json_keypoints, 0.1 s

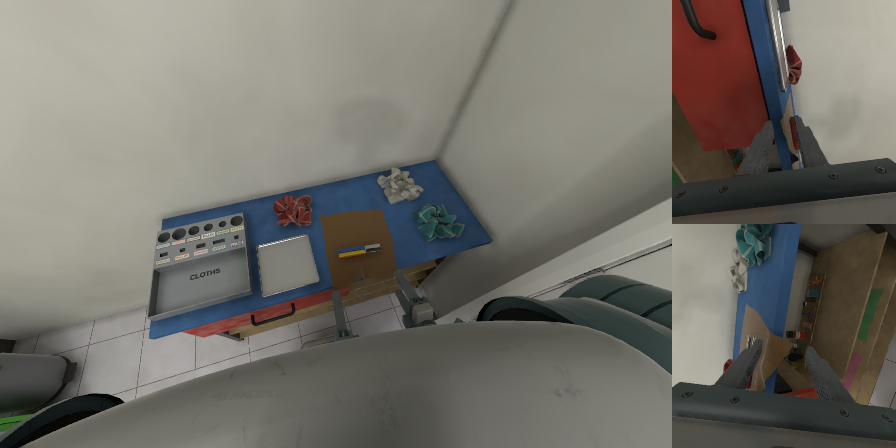R 314 -270 781, 88 1 -47, -47 -5 -88, 71. L 315 -59 784, 99 -5 -9, 9 -1 100, 35. Base. Head -12 58. Camera 117 -16 1556, 52 -11 -85, -21 -98 0
{"right": {"points": [208.3, -271.4, 837.6, 335.5, -267.9, 821.3, 293.1, -272.5, 741.3]}, "left": {"points": [195.8, -53.0, 795.9, 317.7, -59.7, 811.9, 312.5, -58.9, 757.1]}, "base": [0.0, 0.0, 0.000], "head": [-0.210, 1.014]}

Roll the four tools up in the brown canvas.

{"right": {"points": [208.3, -271.2, 837.6, 335.5, -267.8, 821.3, 293.1, -272.4, 741.3]}, "left": {"points": [204.4, -66.2, 791.5, 326.2, -61.8, 809.0, 321.6, -61.5, 754.1]}}
